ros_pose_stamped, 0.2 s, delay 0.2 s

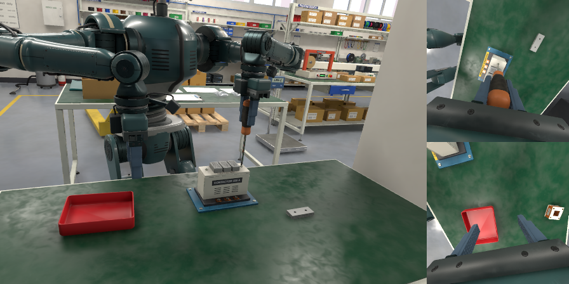R 423 -304 189, 2 0 -100, 94 -35 2, 80. L 435 38 250, 0 0 -100, 98 -21 0, 29. Base. Camera 960 -567 470, -69 63 -35, 65 75 8
right_pose: {position: {x: 0.4230, y: -0.3045, z: 0.1889}, orientation: {x: 0.820, y: 0.572, z: 0.009, w: 0.003}}
right_gripper: {position: 0.0804}
left_pose: {position: {x: 0.4346, y: 0.0385, z: 0.2503}, orientation: {x: -0.777, y: -0.629, z: 0.001, w: 0.002}}
left_gripper: {position: 0.0292}
base: {forward: 0.0000, left: 0.0000, turn_left: 0.000}

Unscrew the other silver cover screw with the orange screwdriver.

right_pose: {position: {x: 0.4234, y: -0.3044, z: 0.1889}, orientation: {x: 0.820, y: 0.572, z: 0.009, w: 0.004}}
left_pose: {position: {x: 0.4346, y: 0.0386, z: 0.2544}, orientation: {x: -0.819, y: -0.573, z: 0.001, w: 0.001}}
left_gripper: {position: 0.0008}
base: {forward: -0.0001, left: 0.0000, turn_left: 0.000}
